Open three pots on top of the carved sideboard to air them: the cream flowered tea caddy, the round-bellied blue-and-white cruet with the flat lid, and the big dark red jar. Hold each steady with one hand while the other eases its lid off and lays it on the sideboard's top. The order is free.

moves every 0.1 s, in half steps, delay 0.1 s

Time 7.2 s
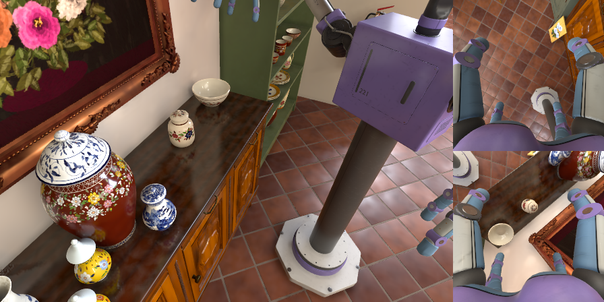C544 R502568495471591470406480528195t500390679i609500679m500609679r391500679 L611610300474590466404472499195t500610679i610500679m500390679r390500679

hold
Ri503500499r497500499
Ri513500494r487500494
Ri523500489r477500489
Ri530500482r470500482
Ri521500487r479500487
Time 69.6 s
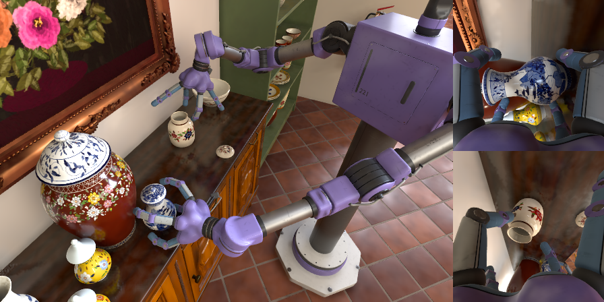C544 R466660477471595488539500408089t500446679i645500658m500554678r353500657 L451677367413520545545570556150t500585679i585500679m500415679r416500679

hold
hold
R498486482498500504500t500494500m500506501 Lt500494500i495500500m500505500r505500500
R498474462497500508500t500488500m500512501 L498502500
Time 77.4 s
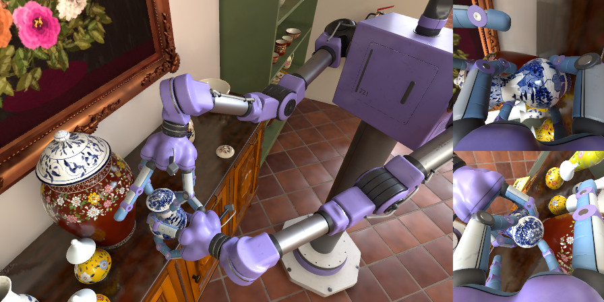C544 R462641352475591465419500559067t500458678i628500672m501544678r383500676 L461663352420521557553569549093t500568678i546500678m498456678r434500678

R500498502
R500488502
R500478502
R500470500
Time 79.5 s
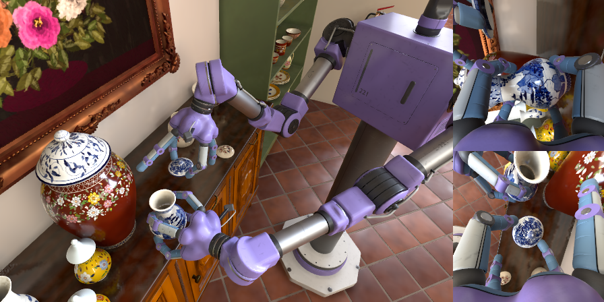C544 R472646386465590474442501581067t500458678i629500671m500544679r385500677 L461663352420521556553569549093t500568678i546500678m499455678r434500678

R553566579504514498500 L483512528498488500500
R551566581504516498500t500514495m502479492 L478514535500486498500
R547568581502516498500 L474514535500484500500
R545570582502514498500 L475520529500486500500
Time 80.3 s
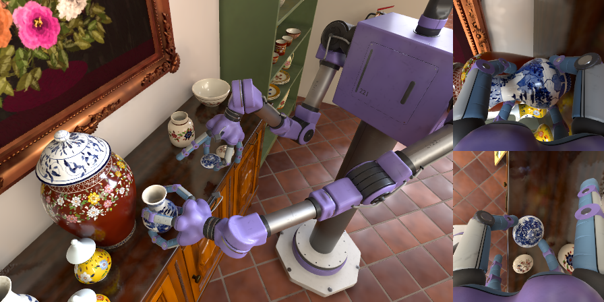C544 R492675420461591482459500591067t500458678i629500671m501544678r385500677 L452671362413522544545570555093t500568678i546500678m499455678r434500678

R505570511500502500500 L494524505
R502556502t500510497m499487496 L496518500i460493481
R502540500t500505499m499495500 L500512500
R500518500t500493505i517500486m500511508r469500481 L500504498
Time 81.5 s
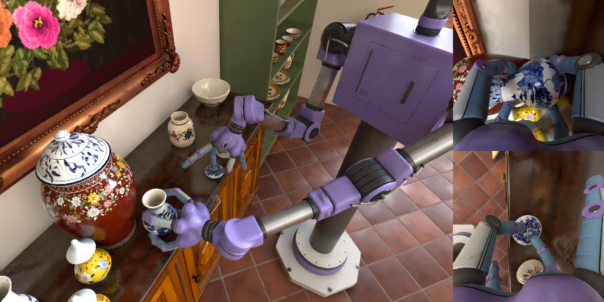C544 R494691424461591483460500592021t500477673i633500668m501518671r367500668 L451677364413522544545570555093t500568678i546500678m499455678r434500678

R500492500t500469505i511500491m499536507 L500504498
Ri508500493m500527504r495500496 Li460492482m509540479r546507484
Rt500489501i508500493r494500495 L500502500
Ri505500496r495500496
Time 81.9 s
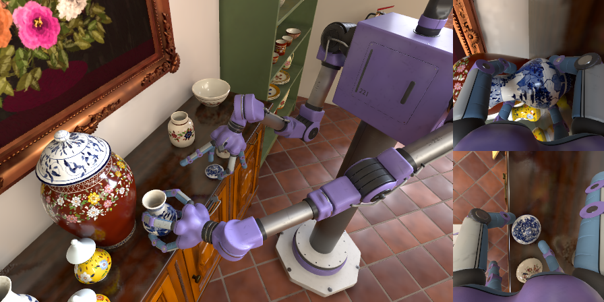C544 R493690424461591483460500592083t500447679i641500662m500550678r365500666 L451678363413522544545570555093t500568678i546500678m499455678r434500678

Ri503500497r495500496
Rr495500496
Rr495500496
Rr495500495
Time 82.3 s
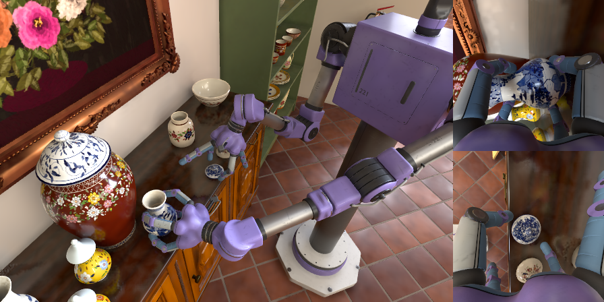C544 R493689424461591483460500592091t500444679i646500658m500555679r360500663 L451678363413522544545570555093t500568678i546500678m499455678r434500678

Rr495500496
hold
hold
Rr496500496
Rr497500497
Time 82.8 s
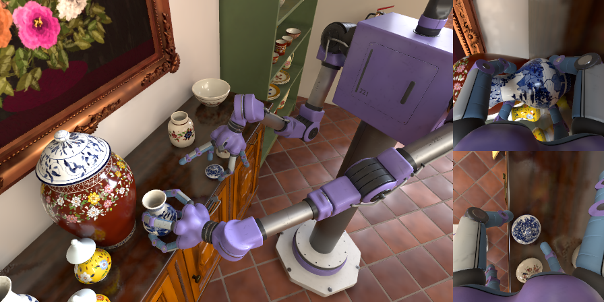C544 R493689424461591483460500592091t500444679i646500657m500555679r357500660 L451678363413522544545570555093t500568678i546500678m499455678r434500678

Rr497500497
hold
Rr496500496
hold
R500506500
R498514498
R498518498
R498518498
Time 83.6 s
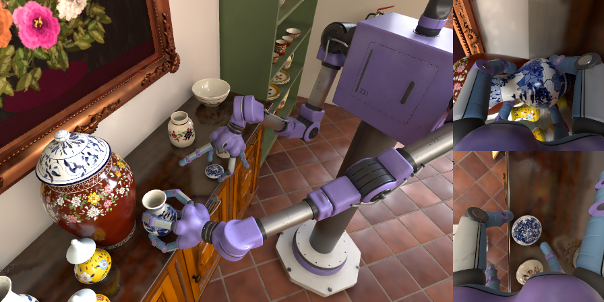C544 R493691424461591483460500592091t500444679i646500657m500555679r357500660 L451678363413522544545570555093t500568678i546500678m499455678r434500678

R498514500
hold
hold
Rt500509500m500493501r498500498
Rt500512500m500489501
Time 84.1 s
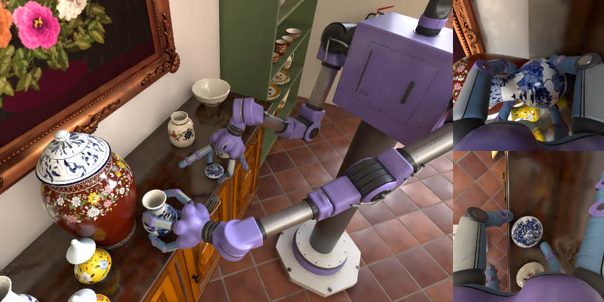C544 R493693424461591483460500592091t500444679i646500657m500555678r357500660 L451678363413522544545570555093t500568678i546500678m499455678r434500678

R500504500t500513499m499489500
Rt500515499m499487500
Rt500513500m499488500
Rt500502498i499500501m499495498
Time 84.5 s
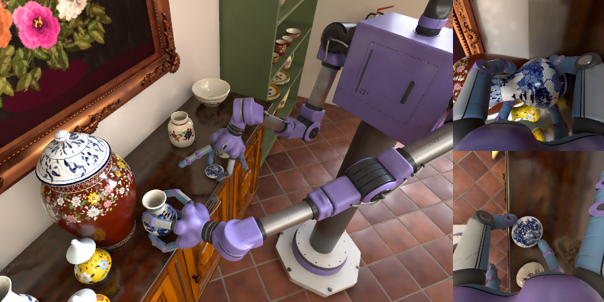C544 R493693424461591483460500592070t500456680i646500657m501545680r358500661 L451678363413522544545570555093t500568678i546500678m499455678r434500678

Rt500503497i494500505m499492496r500500499
Ri493500506r502500502
Ri492500506r502500502
Ri492500506m499493498r501500500 Lt499469492i460491482m510540479r546508484
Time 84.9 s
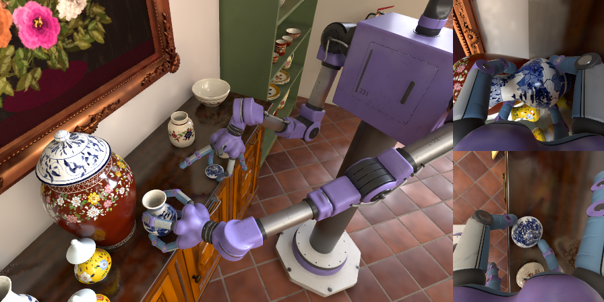C544 R493693424461591483460500592069t500455679i641500662m501544679r361500664 L451678363413522544545570555093t500568678i546500678m499455678r434500678

Ri492500506r501500501
Rr502500501
Rr504500503
Ri498500501r501500501
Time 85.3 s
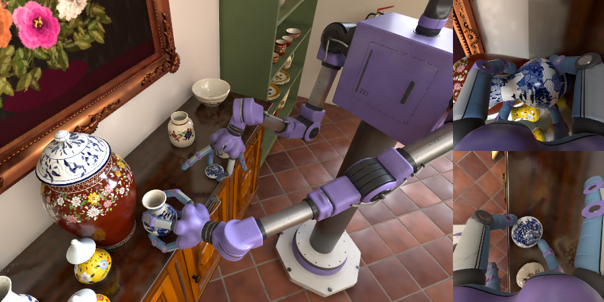C544 R493693424461591483460500592069t500455679i632500668m501544679r364500666 L451678363413522544545570555093t500568678i546500678m499455678r434500678

hold
hold
R500500500
R500492500
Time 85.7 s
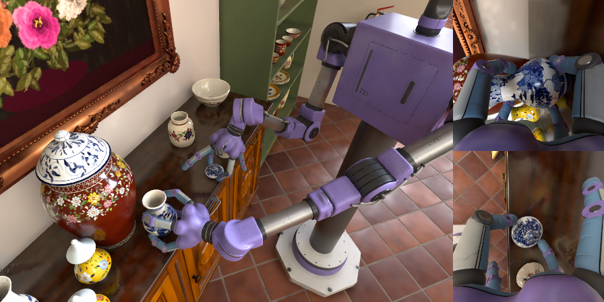C544 R493693424461591483460500592069t500455679i630500669m501544679r364500666 L451678363413522544545570555093t500568678i546500678m499455678r434500678

R498486500
R498484502t500505499m499494498
R498488502t500504499i499500501m500495499
Rt500498501i505500497m500503502r497500497
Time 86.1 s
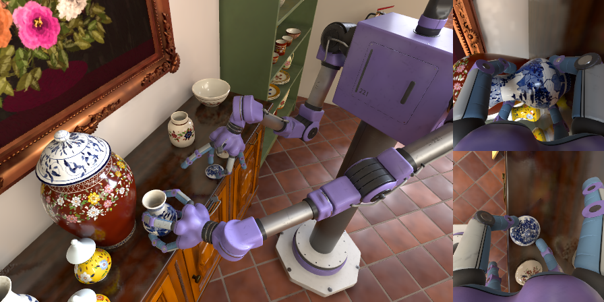C544 R493690424461591483460500592058t500460677i630500669m500537677r363500666 L451678363413522544545570555093t500568678i546500678m499455678r434500678

Rt500501501i516500488m500500502r491500492
Rm500499502
Rt500503501i509500492m500496501
Rt500504500
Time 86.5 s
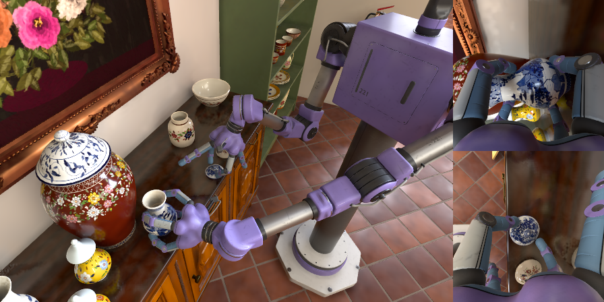C544 R492690424461591483460500592056t500461678i645500659m500537679r359500662 L451678363413522544545570555093t500568678i546500678m499455678r434500678

Rt500501500i501500499m500498499
R502496500t500504498i498500502m500493497r497500497
R502490498t500504500i501500500m500495500r496500496
R502488498t500503501
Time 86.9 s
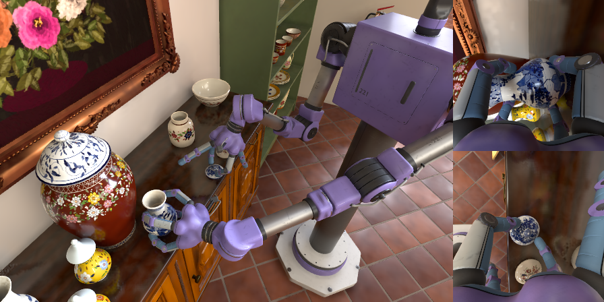C544 R493689424461591483460500592047t500465678i645500658m500532677r359500662 L451678363413522544545570555093t500568678i546500678m499455678r434500678

Rt500502501m500498501
Rt500504500m500496500
Rt500505500m500495500 Li461490482r546509484
Rt500505500i501500499m500495500
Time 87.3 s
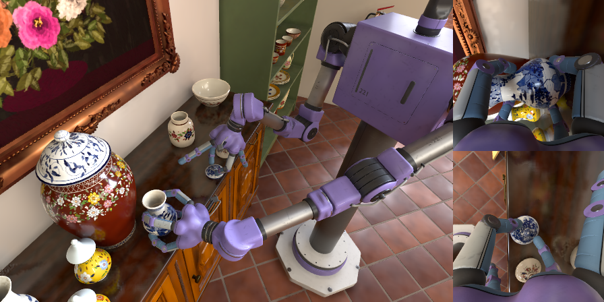C544 R493688424461591483460500592039t500470679i645500658m500528679r359500662 L451678363413522544545570555093t500568678i546500678m499455678r434500678

Rt500504500m500495500
Rt500505500m500495500
Rt500505500m500495500
Rt500505500m500495500
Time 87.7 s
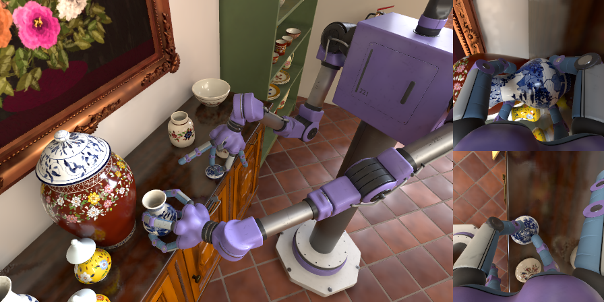C544 R493688424461591483460500592027t500476679i644500659m500522679r359500662 L451678363413522544545570555093t500568678i546500678m499455678r434500678

Rt500505500m500495500
Rt500505500m500494500
Rt500505500m500494500
R500502500t500505500m500494499
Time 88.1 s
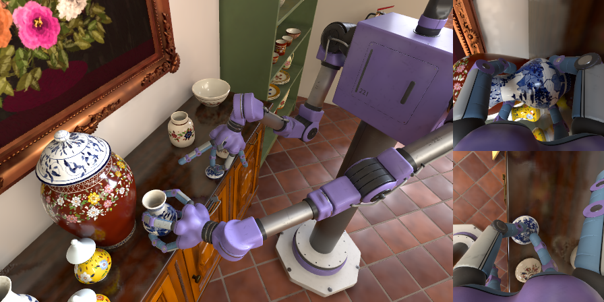C544 R493688424461591483460500592014t500482679i644500659m500516679r359500662 L451678363413522544545570555093t500568678i546500678m499455678r434500678

Rt500505500m500494499
Rt500505500m500494500
Rt500500499m499494500
Rt500503498m499497498
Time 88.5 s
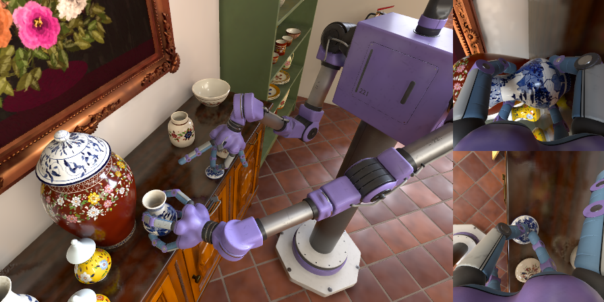C544 R493688424461591483460500592006t500486680i644500659m501511680r359500662 L451678363413522544545570555093t500568678i546500678m499455678r434500678

R500502500t500507496i499500500m499493494r497500497
R500496500t500508496i497500502r499500500
R498490502i496500503r501500501
R496486502t500505498i499500501r502500501
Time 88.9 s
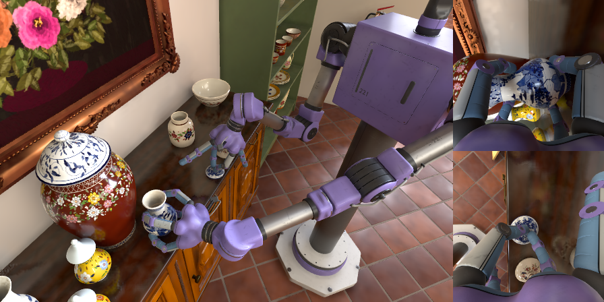C544 R493688424461591483460500592000t500489678i638500664m500508677r359500662 L451678363413522544545570555093t500568678i546500678m499455678r434500678

R496486502i501500499m500496499r503500502
Ri501500499m500496499r504500503
R500496500t500503498i499500501m500495497r507500505
Rt500502501i509500492m500500502r491500493
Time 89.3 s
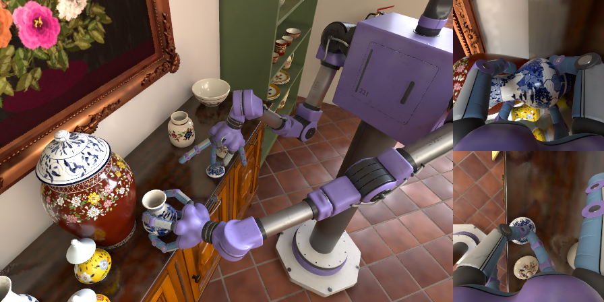C544 R492686424461591483460500592000t500491677i637500665m500506677r363500665 L451678363413522544545570555093t500568678i546500678m499455678r434500678

hold
Rt500501501m500501502 Lt499471493i462493484m508540480r545506485
R502494500t500484502m500516500 Lt500486498i481496495m504520493r522504496
R504482502t500477500m500530502 Lt500501500i500500501m500500501r500500501
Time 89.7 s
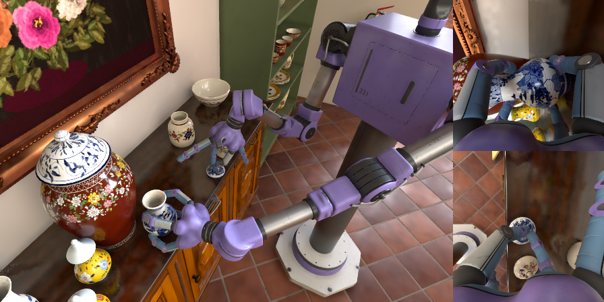C544 R492685424461591483460500592000t500490680i645500658m500508679r355500658 L451678363413522544545570555093t500568678i547500678m499455678r434499678

R506470503t500470499m500540501 L500498500t500502500i502500500m500498500r498500500
R509464505t500479498m500527499 L500498500t500504500i504499499m501496499r497500500
R513462505t500485499m500514498 L500498500t500510500i519499499m501481499r490500499
R515460506502500500500 L500498500t500525500i537500500m501460499r476501499
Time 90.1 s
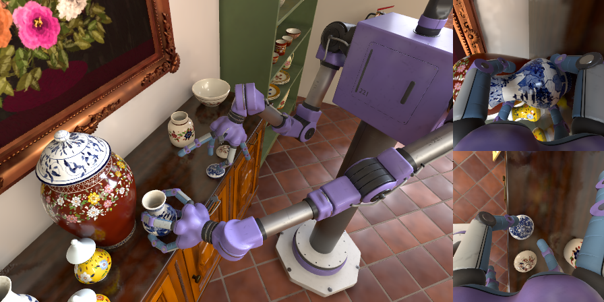C544 R494678425461591483460500592070t500456679i646500657m500546679r354500658 L451677363413522544545570555107t500574678i554499679m499448678r429499679

R513456507 L500498500t500521500i534500500m501464500r477501500
R510448503500500500500 Lt500508500r490500500
R500438496496500502500 Lt500495500m500493500r501500500
R484428486491502507500 Lm500498500
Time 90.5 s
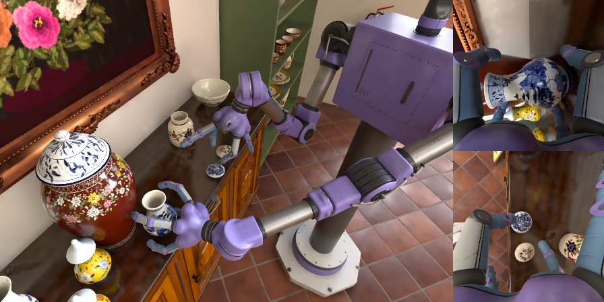C544 R496668426461590483460500592075t500453679i646500657m500547679r354500658 L451677363413522544545570555160t500593679i586500679m500413679r409500679

R470424479489504509500
R461426476487504511500
R457430473487502511500
R455432471487502509500
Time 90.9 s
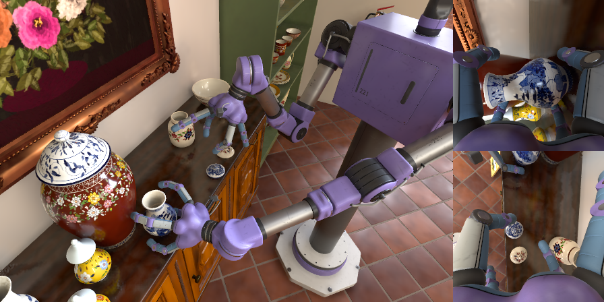C544 R489653421454586477462505592075t500453679i646500657m500547679r354500658 L451677363413522544545570555155t500588679i587500679m500412679r412500679

R452432469487504509500 L506498497
R453434471487504509500 L515494494
R453434471485502510500 L527490487
R450436469485502508500 L536488482
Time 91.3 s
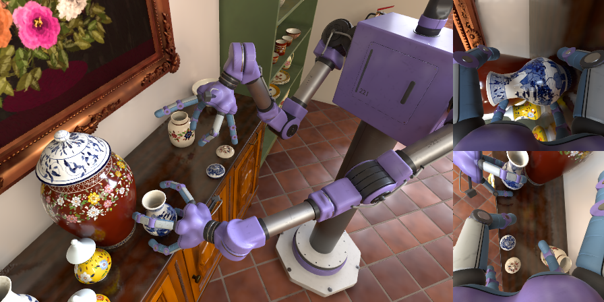C544 R479638414448580470464511593075t500453679i646500657m500547679r354500658 L453676362413522543545570555155t500588679i587500679m500412679r412500679

R450438469485504508500 L552486474
R452438469485504508500 L567480469502500500500
R455438471485504506500 L572468462500500502500
R452438469484504504500 L570454458492502505500
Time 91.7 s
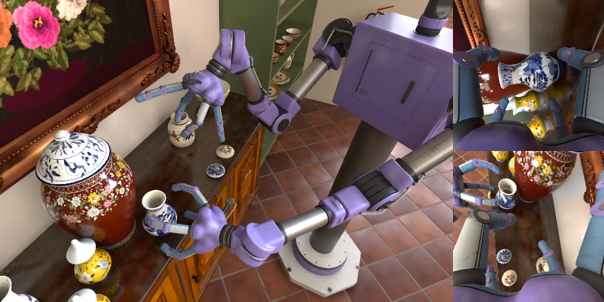C544 R468625407444574463465520592075t500453679i646500657m500547679r354500658 L465672356413523543545570556155t500588679i587500679m500412679r412500679

R450436469484504504500 L550446458477506511500
R450436469484502504500 L518446464459508515500
R450436469484502504500 L489446471450508518500
R450436469482504504500 L473444477446508518500
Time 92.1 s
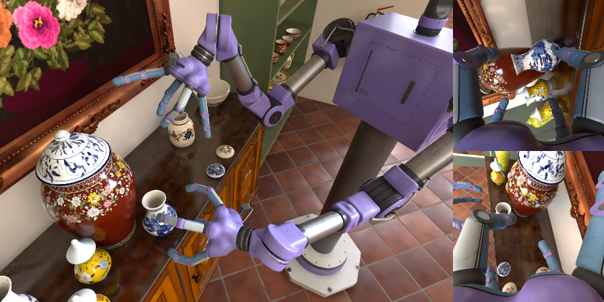C544 R458611400443569457467529590075t500453679i646500657m500547679r354500658 L473662348412525541541583538155t500588679i587500679m500412679r412500679

R452436469482504502500 L466446482446508518500
R452436469484504500500 L460446484445508516500
R452436469484502500500 L458450484447508514500
R454436469482502500500 L456448483447506514500
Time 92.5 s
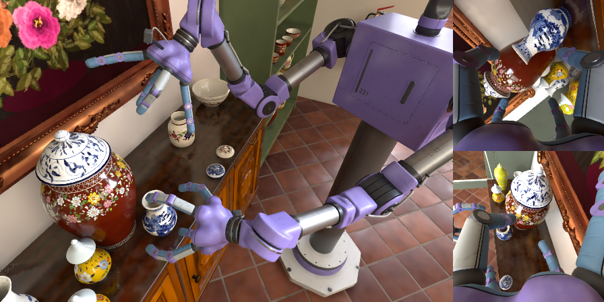C544 R447597393442564451470540587075t500453679i646500657m500547679r354500658 L465650344411529536530595498155t500588679i587500679m500412679r412500679

R455438471482504498500 L456448483445506512500
R457440471484504498500 L454446485445506510500
R459444474486502498500 L454446485447506510500
R463452478486502500500 L456448483449504508500
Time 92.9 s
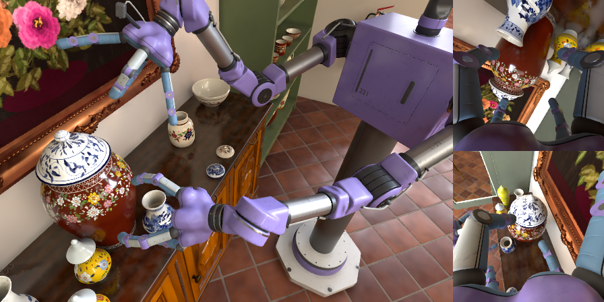C544 R438583387442560445473550582075t500453679i646500657m500547679r354500658 L455639340410534528521589459155t500588679i587500679m500412679r412500679

R470460481488502499500 L462454484453502507500
R476466483490502499500 L468458487460502506500
R480472486490502499500 L475468491470502503500
R485480490 L481476492478500502500
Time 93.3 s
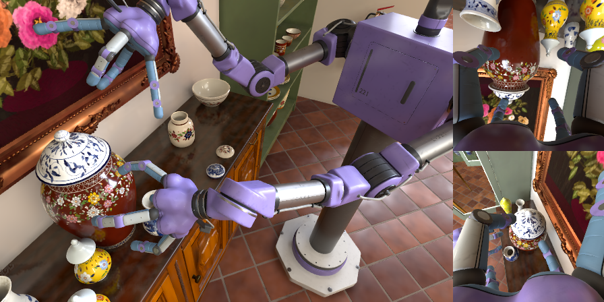C544 R432574383442556441475557578075t500453679i646500657m500547679r354500658 L448630337409537519515572432155t500588679i587500679m500412679r412500679

R491486495496500500500 L487486495486500502500
R498494496 L496494496
L500496498498500500500
hold
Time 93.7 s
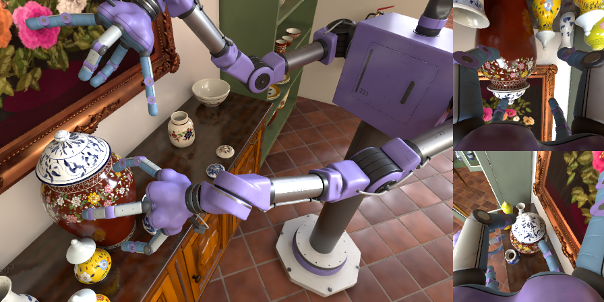C544 R430572382442555439476559577075t500453679i646500657m500547679r354500658 L445627336409538516514566426155t500588679i587500679m500412679r412500679

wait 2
Rt500491503i495500504m500509503r505500504
Rt500471506i484500512m500529506r516500512
Rt500456503i472500518m500548503r527500517
Rt500453497i471500517m500550497r529500516
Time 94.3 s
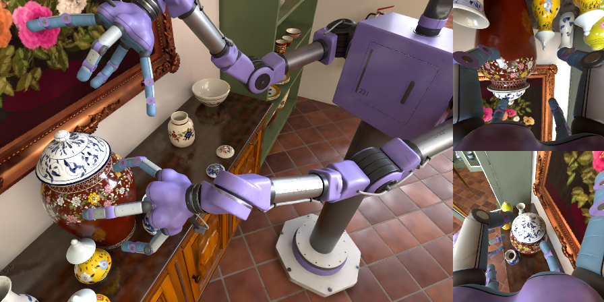C544 R430572382442555439475559577099t500440683i640500662m500559682r360500663 L446627336409538516514565426155t500588679i587500679m500412679r412500679

Ri479500510m500534494r521500510
Rt500483496
Rt500492498
hold
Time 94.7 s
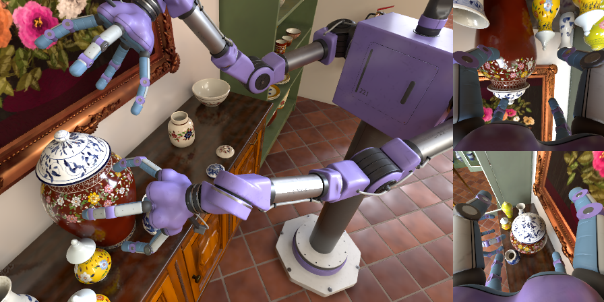C544 R430572382442555439475559577195t500393680i611500678m500608679r389500679 L446627336409538516514565426155t500588679i587500679m500412679r412500679

Rt500500499
Rt500508500i494500500m500494500r506500500 L498502502t500502500i503500500m500498500r499500500
Rt500513500i487500500m500488500r512500500 L491506513
Rt500512500i488500500m500488500r511500500 L485512528
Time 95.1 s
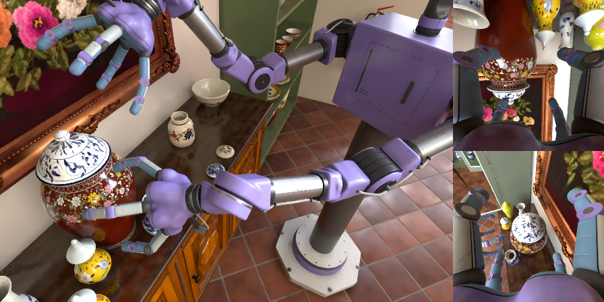C544 R430572382442555439475559577195t500392679i608500679m500607679r392500679 L445627336409538516514565426156t500588679i588500679m500412679r412500679

Rt500508500i489500500m500489500r511500500 L478518541r499500500
Rt500505500i488500500m500489500r511500500 L475522549
Rt500505500i488500500m500489500r511500500 L473522551
Rt500506500i488500500m500489500r511500500 L473522551
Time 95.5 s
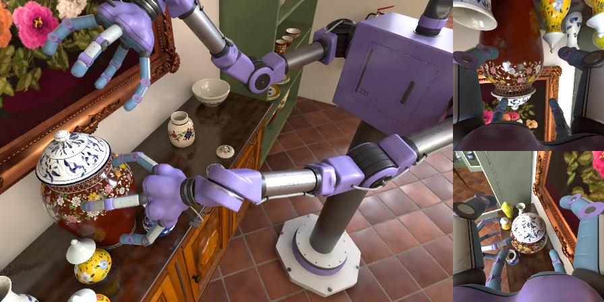C544 R430572382442555439476559577166t500406679i591500679m500592679r408500679 L441631344409538516514565425159t500589679i590500679m500411679r411500679

Rt500507500i488500500m500489500r511500500 L475520549
Rt500508500i488500500m500488500r511500500 L475516547
Rt500509500i488500500m500488500r511500500 L480512538
Rt500509500i488500500m500488500r511500500 L485508528
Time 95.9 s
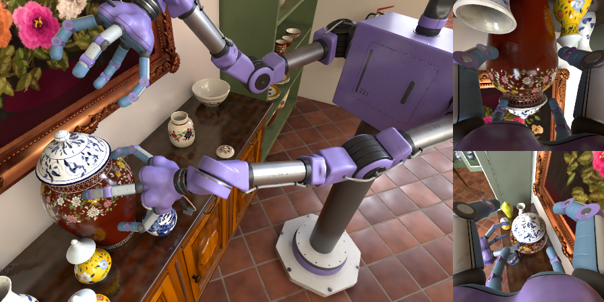C544 R430572382442555440476559577143t500414679i576500679m500577679r422500679 L436635354409538516514565425159t500589679i590500679m500411679r411500679

Rt500509500i488500500m500488500r512500500 L492504515
Rt500509500i488500500m500488500r512500500
Rt500510500i488500500m500488500r512500500
Rt500511500i488500500m500488500r512500500
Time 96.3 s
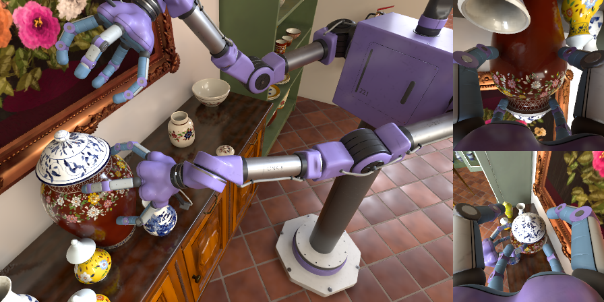C544 R430572382442555439475559577117t500426679i562500679m500563679r436500679 L434636358409538516514565426159t500589679i590500679m500411679r411500679

Rt500512500i489500500m500488500r513500500
Rt500512500i495500500m500494500r506500500 Lt500498500i498500500m500502500r502500500
Rt500512500i497500500m500496500r506500500 Lt500487500i487500500m500512500r512500500
Rr502500500 Lt500488500m500512500r512500500
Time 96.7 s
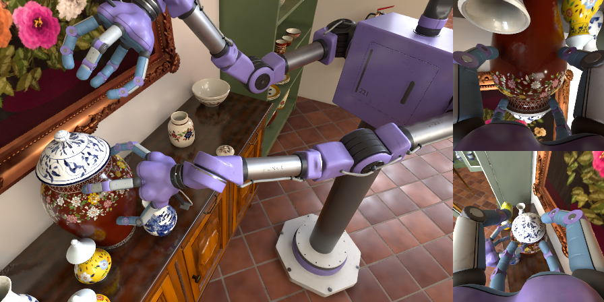C544 R430572382442555439475559577089t500441679i549500679m500549679r449500679 L434636358409538516514565426158t500589679i590500679m500411679r411500679

Rt500502499i494500498m500493498r508500498 Lt500491500i487500500m500512500r512500500
Rt500505500i499500500m500499500r501500500 Li488500500m500512500r512500500
Rt500503499i497500499m500496499r504500499 Lt500497500i494500500m500501500r500500501
Rt500503499i498500499 Lt500495500i501500500m500498500r498500500
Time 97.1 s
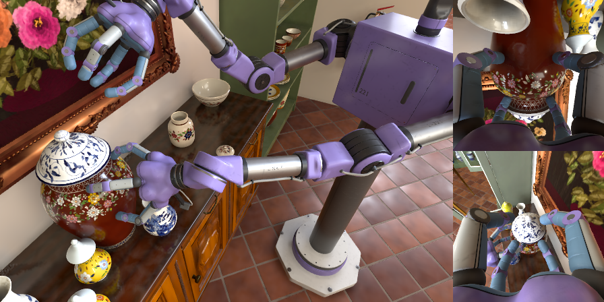C544 R430572382442555439475559577076t500449679i545500678m500545678r455500678 L434636358409538516514565426133t500577679i576500679m500424679r424500679

R498500500t500501500i502500500m500502500r498500500 Lt500492500m500498500
Rt500501501 Lt500489500
Rm500503501 Lt500500501i497501500m500502500r502500500
Ri501500501 Lt500501500i493500500m500507500r505500500
